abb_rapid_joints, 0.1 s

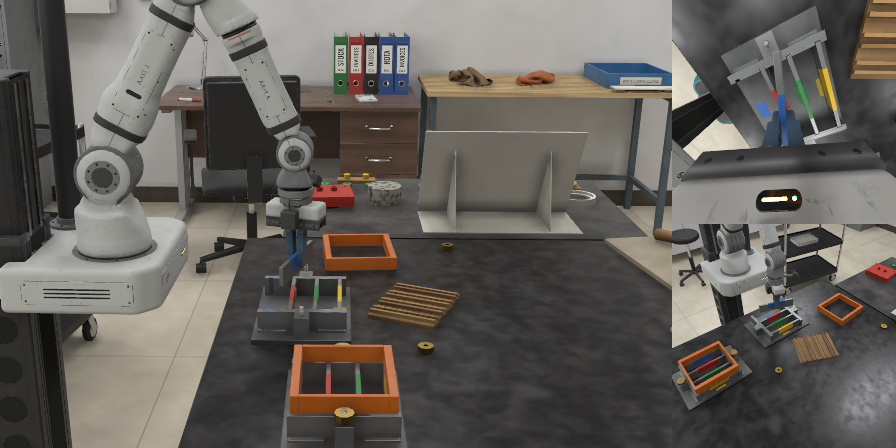R joints -3 21 136 0 24 -71, 421 17 119, 0 0 -100, 96 -29 0, 8. Torso joints 534. Base. Camera 543 -1612 719, -3 95 -31, 100 3 1
MoveAbsJ [-2.6,20.6,135.6,0.4,23.5,-70.8], vmax, fine, tool0;
g_MoveTo 7.8;
Set_torso [534.0];
Set_base [0.0,0.0,0.0];

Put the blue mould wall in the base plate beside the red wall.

MoveAbsJ [-1.0,18.8,142.3,0.7,18.7,-86.1], vmax, fine, tool0;
g_MoveTo 0.0;
Set_base [0.1,0.0,0.0];
